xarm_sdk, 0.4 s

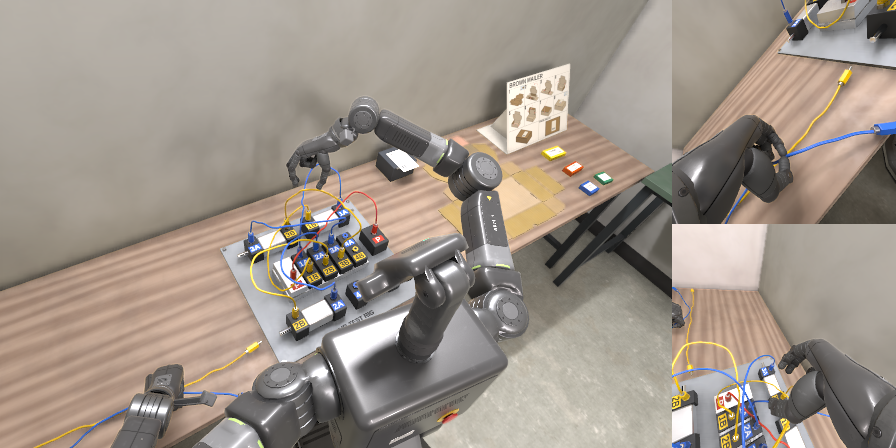R 508 6 1152, -24 18 -95, 60 80 0, 45, tips 15 16 124, 23 76 125, 7 77 125, -9 41 66, -21 39 60. L 210 422 855, -4 0 -100, -99 17 4, 0, tips 17 -38 107, 19 -52 108, 7 -44 68, -10 -40 60, -21 -40 55. Base. Camera -171 291 1863, 56 -32 -76, -39 -92 10
right.set_servo_cartesian([508.0, 6.5, 1151.6, 179.8, -17.6, 143.5])
right.set_gripper_position(401)
right.move_thumb(14.9, 16.5, 124.0)
right.move_index(23.4, 76.4, 125.3)
right.move_middle(6.5, 77.2, 125.4)
right.move_ring(-9.5, 40.7, 65.7)
right.move_little(-21.2, 39.0, 59.6)
left.set_servo_cartesian([209.7, 421.8, 855.2, 178.0, -0.3, -99.6])
left.set_gripper_position(0)
left.move_thumb(17.0, -38.2, 106.6)
left.move_index(19.1, -52.3, 108.0)
left.move_middle(6.5, -43.5, 68.1)
left.move_ring(-9.5, -39.8, 60.3)
left.move_little(-20.9, -39.7, 54.6)
base.move(0.0, 0.0, 0.0)

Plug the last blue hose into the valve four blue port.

right.set_servo_cartesian([509.3, 6.7, 1150.9, 179.8, -17.6, 143.5])
right.set_gripper_position(398)
right.move_thumb(14.9, 16.4, 124.0)
right.move_index(23.4, 76.5, 125.3)
right.move_middle(6.5, 77.3, 125.3)
right.move_ring(-9.5, 40.6, 65.6)
right.move_little(-21.8, 39.7, 59.0)
left.set_servo_cartesian([229.3, 448.7, 918.5, 178.6, -1.0, -101.1])
left.set_gripper_position(3)
left.move_thumb(18.2, -46.7, 101.7)
left.move_index(20.4, -44.3, 103.2)
left.move_middle(6.6, -43.6, 64.1)
left.move_ring(-9.6, -40.4, 57.6)
left.move_little(-21.1, -40.8, 51.8)
base.move(0.1, -0.1, 0.0)
